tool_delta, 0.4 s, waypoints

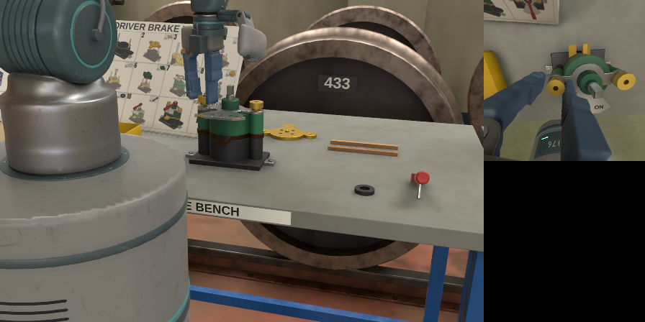R -67 260 1141, 1 100 -1, 80 -1 -60, 34. Camera 1251, 0 33 94, 100 -1 0

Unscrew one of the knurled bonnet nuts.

R489499499501500576500
